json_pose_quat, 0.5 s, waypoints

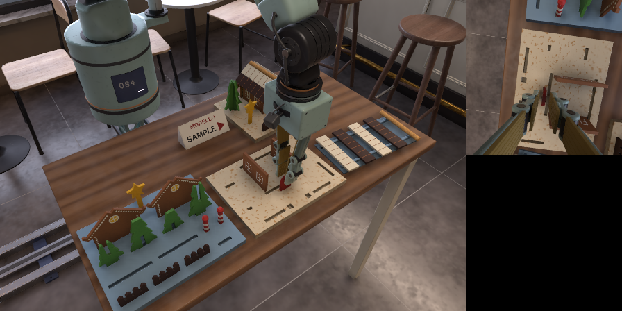R 865 121 77, 0 0 -100, -100 0 0, 22. Base. Camera 1289 -323 723, -59 40 -70, 57 82 -1
{"arm": {"position": [0.865, 0.121, 0.077], "rotation": [0.000, 0.706, -0.708, -0.001], "gripper": 0.022}, "base": [0.000, 0.000, 0.000]}

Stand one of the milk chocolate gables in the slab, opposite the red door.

{"arm": {"position": [0.842, 0.063, 0.155], "rotation": [0.001, 0.706, -0.708, -0.002]}}
